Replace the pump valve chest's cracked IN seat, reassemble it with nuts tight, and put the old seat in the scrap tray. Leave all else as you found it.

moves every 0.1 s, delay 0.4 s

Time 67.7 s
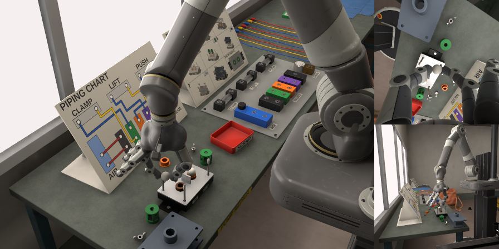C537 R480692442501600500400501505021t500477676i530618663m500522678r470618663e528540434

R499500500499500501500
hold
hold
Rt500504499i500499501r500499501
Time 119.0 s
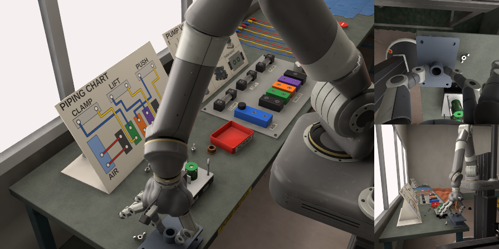C537 R488703409500600500417500556030t500472676i530624657m500526679r470625657e526542412

Ri500492506r500492506
R500499500i500492506r500492505
R500492500i500492505r500492505
R500483500i500492505r500492505
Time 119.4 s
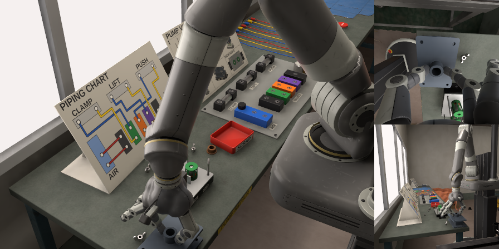C537 R488703410500600500417500556028t500472675i530617664m500524677r470616663e526543412

R501469501
R501457504i500494503r500494504
R502451515r500493504
R505453529i500496502r500493504
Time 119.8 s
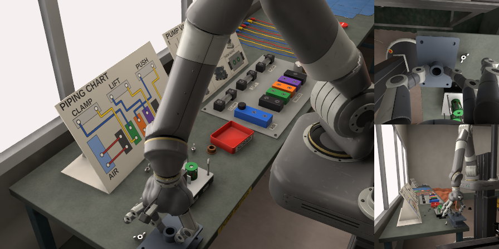C537 R488699409500600500417500556028t500473675i530606671m500525678r470607669e529540413

R508461544i500496502r500493504
R509471555
R510484560
R511495561i500497501
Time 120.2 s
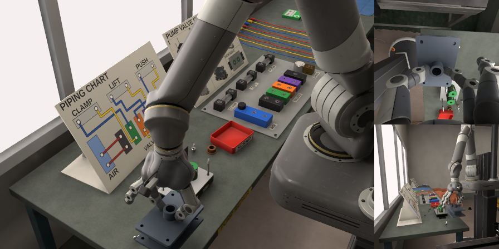C537 R489680416499600500417499556028t500473675i530600674m500525678r470599674e547530419

R511500560
R510500556
R508500545
R505502532
